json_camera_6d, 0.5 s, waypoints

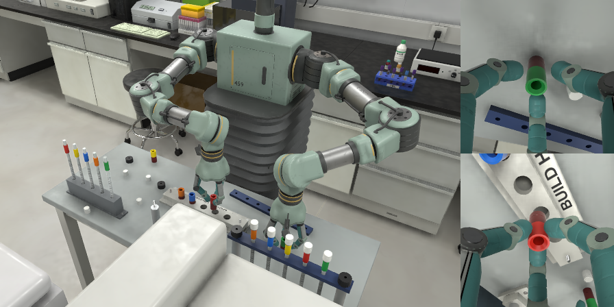R -50 130 1128, -1 82 57, 100 2 -1, 14, tips 0 -14 146, 14 8 146, -13 8 146. L 148 235 1047, -1 82 57, -95 17 -27, 31, tips 0 24 147, 21 -12 146, -20 -12 146. Base. Camera 831, 1 -82 -57
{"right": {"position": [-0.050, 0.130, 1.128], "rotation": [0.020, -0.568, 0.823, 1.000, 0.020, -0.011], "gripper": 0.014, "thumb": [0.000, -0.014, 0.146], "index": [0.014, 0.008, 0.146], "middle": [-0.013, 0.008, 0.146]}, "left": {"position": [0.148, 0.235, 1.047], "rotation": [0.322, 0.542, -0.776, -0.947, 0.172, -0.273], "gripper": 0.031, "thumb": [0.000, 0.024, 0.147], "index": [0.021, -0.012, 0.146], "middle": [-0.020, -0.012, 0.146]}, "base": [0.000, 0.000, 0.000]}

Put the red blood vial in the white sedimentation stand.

{"right": {"position": [-0.045, 0.137, 1.133], "rotation": [0.017, -0.575, 0.818, 1.000, 0.011, -0.013], "gripper": 0.000, "thumb": [0.000, -0.004, 0.141], "index": [0.002, 0.001, 0.139], "middle": [-0.002, 0.000, 0.139]}, "left": {"position": [0.147, 0.235, 1.047], "rotation": [0.322, 0.542, -0.776, -0.946, 0.172, -0.273], "gripper": 0.031, "thumb": [0.000, 0.023, 0.147], "index": [0.021, -0.012, 0.146], "middle": [-0.021, -0.012, 0.146]}, "base": [0.000, 0.000, 0.000]}
